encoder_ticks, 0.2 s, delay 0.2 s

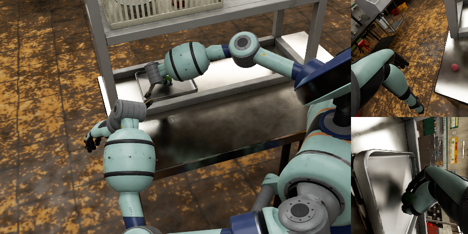R joints 99 18 -123 53 59 -81 52, 720 -344 25, -24 -63 -74, 92 -39 3, 30, tips 14 24 124, 21 69 126, 4 69 125, -12 63 122. L joints 75 31 -49 101 48 -103 49, 607 151 149, 0 0 -100, -100 0 0, 96, tips 15 12 123, 21 -106 124, 4 -106 125, -13 -107 122. Torso joints 165. Camera 22 736 960, 40 -64 -66, -88 -47 -7
3172,2257,654,2657,2722,1122,2637,30,14,24,124,21,69,126,4,69,125,-12,63,122,2905,2401,1487,3199,2596,881,2606,96,15,12,123,21,-106,124,4,-106,125,-13,-107,122,165

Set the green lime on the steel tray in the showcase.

3172,2257,653,2657,2723,1123,2638,34,14,21,124,21,70,126,4,71,125,-12,65,122,2905,2401,1487,3199,2596,881,2606,96,15,12,123,21,-106,124,4,-106,125,-13,-107,122,165
